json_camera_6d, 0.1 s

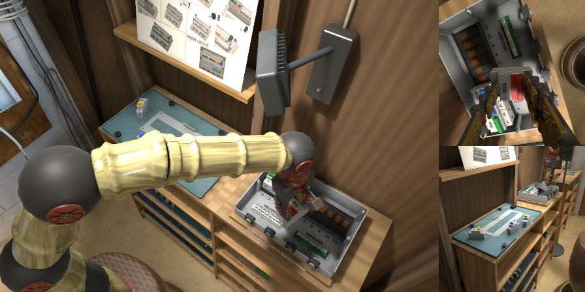R 198 163 849, 18 55 82, -82 54 -19, 43. Base. Camera 919, -1 -61 -79
{"arm": {"position": [0.198, 0.163, 0.849], "rotation": [0.545, 0.638, -0.544, -0.819, 0.542, -0.186], "gripper": 0.043}, "base": [0.000, 0.000, 0.000]}

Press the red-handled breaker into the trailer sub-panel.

{"arm": {"position": [0.245, 0.166, 0.861], "rotation": [0.651, 0.559, -0.513, -0.748, 0.588, -0.308], "gripper": 0.033}, "base": [0.000, 0.000, 0.000]}
